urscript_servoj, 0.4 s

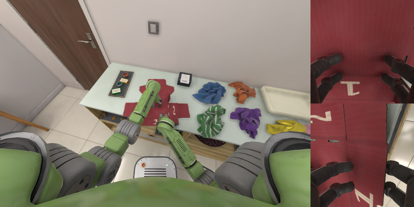R joints -33 -32 33 101 13 -95 -117, 412 -59 12, 47 -1 -88, -88 1 -47, 26, tips 18 -20 131, 18 22 132, -18 22 132, -18 -21 130. L joints -22 12 39 46 34 -110 -34, 566 13 18, 11 0 -99, 2 100 0, 70, tips 18 44 145, 18 -42 144, -18 -43 145, -18 43 145. Torso joints 727. Base. Head 0 57. Camera 99 0 760, 54 0 -84, 0 -100 0
servoj([-0.5830, -0.5562, 0.5782, 1.7651, 0.2200, -1.6523, -2.0477]) # right
rq_move(203) # right
set_thumb([0.018, -0.020, 0.131]) # right
set_index([0.018, 0.022, 0.132]) # right
set_middle([-0.018, 0.022, 0.132]) # right
set_ring([-0.018, -0.021, 0.130]) # right
servoj([-0.3794, 0.2045, 0.6814, 0.7949, 0.5856, -1.9232, -0.5894]) # left
rq_move(113) # left
set_thumb([0.018, 0.044, 0.145]) # left
set_index([0.018, -0.042, 0.144]) # left
set_middle([-0.018, -0.043, 0.145]) # left
set_ring([-0.018, 0.043, 0.145]) # left
set_torso([0.727])
set_base([0.000, 0.000, 0.0000])
set_head([0.0013, 1.0009])

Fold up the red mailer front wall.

servoj([-0.5822, -0.5373, 0.6454, 1.7476, 0.3321, -1.8018, -1.9905]) # right
rq_move(208) # right
set_index([0.018, 0.020, 0.130]) # right
set_middle([-0.018, 0.020, 0.130]) # right
set_ring([-0.018, -0.020, 0.130]) # right
servoj([-0.3783, 0.2004, 0.6645, 0.7959, 0.5718, -1.8966, -0.6039]) # left
rq_move(114) # left
set_thumb([0.018, 0.041, 0.145]) # left
set_index([0.018, -0.044, 0.146]) # left
set_base([0.000, 0.000, -0.0003])
set_head([-0.0004, 1.0012])
